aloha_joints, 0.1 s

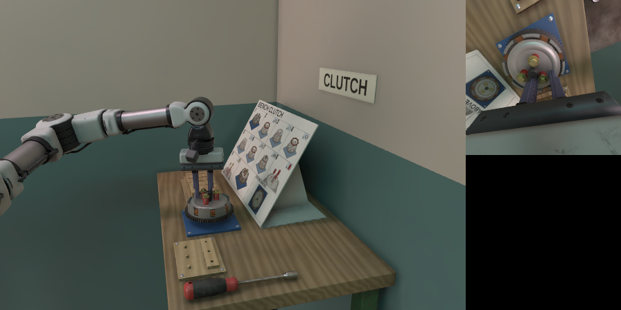R joints -57 99 82 95 81 97 82, 762 79 76, 0 0 -100, -85 52 0, 24. Torso joints 571. Base. Camera 345 -682 464, 53 79 -31, 82 -57 -2
[-0.990, 1.722, 1.434, 1.656, 1.409, 1.693, 1.435, 0.22, 0.571, 0.000, 0.000, 0.000]

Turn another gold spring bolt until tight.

[-0.995, 1.744, 1.453, 1.658, 1.389, 1.672, 1.016, 0.22, 0.571, 0.000, 0.000, 0.000]
